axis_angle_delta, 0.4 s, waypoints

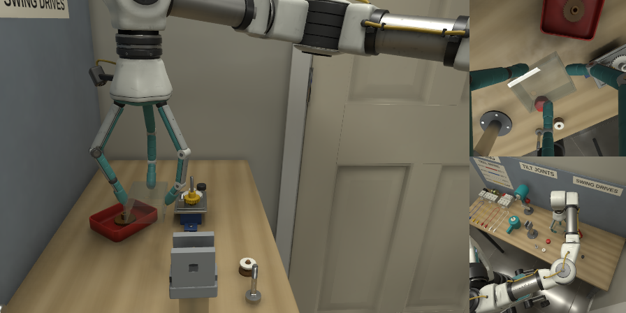R 558 97 109, 0 0 -100, -36 -93 0, 58, tips 0 -36 199, 29 17 199, -32 19 199. Base. Camera 174 432 361, 52 -78 -36, -82 -56 3

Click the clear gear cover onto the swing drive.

position: 1.8 -10.0 2.5; rotation: 0.19 0.74 0.64 0.7; gripper: 4.3; thumb: 0.0 1.4 -0.3; index: -1.6 -0.9 -0.4; middle: 1.7 -1.4 -0.5
base: 0.0 0.0 0.0
